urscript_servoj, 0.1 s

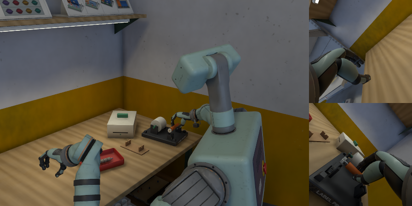R joints -8 34 47 121 77 -68 8, 406 -533 878, 47 -6 -88, 88 -11 47, 13, tips 12 26 104, 17 51 105, 3 51 105. L joints 50 26 -13 123 46 -118 73, 577 159 977, 42 0 -91, -91 -1 -42, 34, tips 13 -16 104, 18 -62 105, 4 -63 105. Torso joints 174. Base. Camera -41 738 1502, 38 -86 -35, -91 -41 1
servoj([-0.1365, 0.5921, 0.8216, 2.1112, 1.3362, -1.1904, 0.1413]) # right
rq_move(215) # right
set_thumb([0.012, 0.026, 0.104]) # right
set_index([0.017, 0.051, 0.105]) # right
set_middle([0.003, 0.051, 0.105]) # right
servoj([0.8673, 0.4481, -0.2298, 2.1521, 0.7962, -2.0517, 1.2668]) # left
rq_move(148) # left
set_thumb([0.013, -0.016, 0.104]) # left
set_index([0.018, -0.062, 0.105]) # left
set_middle([0.004, -0.063, 0.105]) # left
set_torso([0.174])
set_base([0.000, 0.000, 0.0000])

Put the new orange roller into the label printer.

servoj([-0.1373, 0.5841, 0.8164, 2.1066, 1.3314, -1.1828, 0.1290]) # right
rq_move(255) # right
set_thumb([0.014, 0.043, 0.098]) # right
set_index([0.017, 0.040, 0.101]) # right
set_middle([0.004, 0.045, 0.102]) # right
set_middle([0.004, -0.062, 0.106]) # left
set_base([0.000, 0.000, 0.0005])
